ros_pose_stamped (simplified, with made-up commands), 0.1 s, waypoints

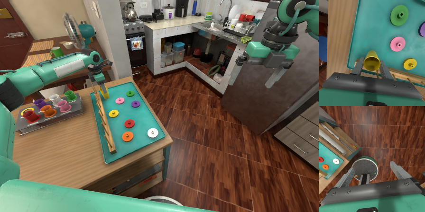R 522 -248 325, 0 0 -100, 0 -100 0, 110. L 708 441 77, -1 0 -100, -74 -67 0, 47. Base. Camera 135 11 576, 68 9 -72, 13 -99 0
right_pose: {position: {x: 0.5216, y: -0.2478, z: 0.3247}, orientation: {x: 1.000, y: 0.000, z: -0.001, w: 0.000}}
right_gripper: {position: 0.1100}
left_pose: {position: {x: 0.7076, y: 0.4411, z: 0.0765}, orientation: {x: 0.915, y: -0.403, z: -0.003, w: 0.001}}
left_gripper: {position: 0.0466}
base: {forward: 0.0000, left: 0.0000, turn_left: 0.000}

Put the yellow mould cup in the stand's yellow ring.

right_pose: {position: {x: 0.5215, y: -0.2478, z: 0.3247}, orientation: {x: 1.000, y: 0.000, z: -0.001, w: 0.000}}
left_pose: {position: {x: 0.7076, y: 0.4411, z: 0.1165}, orientation: {x: 0.917, y: -0.399, z: -0.005, w: 0.001}}
left_gripper: {position: 0.0366}
base: {forward: 0.0000, left: -0.0005, turn_left: 0.000}
